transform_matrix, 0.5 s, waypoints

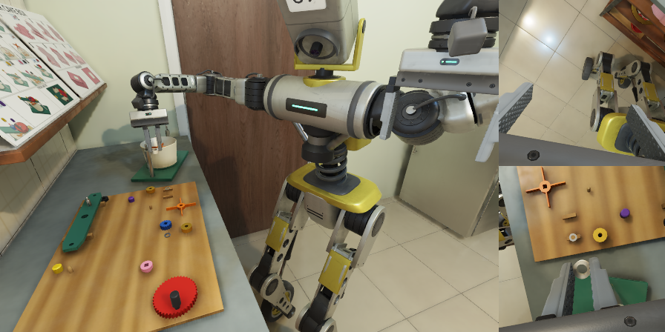R 341 -413 145, 15 33 -93, 91 -41 0, 19. L 195 281 309, 0 0 -100, 0 -100 0, 110. Base. Camera 613 359 441, -59 -67 -44, -74 67 -3
right matrix: 0.378 0.913 0.152 0.341 0.851 -0.408 0.330 -0.413 0.364 0.005 -0.932 0.145; gripper: 0.019
left matrix: 1.000 0.000 0.000 0.195 0.000 -1.000 -0.001 0.281 0.000 0.001 -1.000 0.309; gripper: 0.110
base: 0.000 0.000 0.000

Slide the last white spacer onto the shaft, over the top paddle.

right matrix: 0.373 0.917 0.141 0.271 0.856 -0.399 0.328 -0.560 0.357 -0.001 -0.934 0.186; gripper: 0.000
left matrix: 1.000 0.000 0.000 0.195 0.000 -1.000 0.000 0.281 0.000 0.000 -1.000 0.309
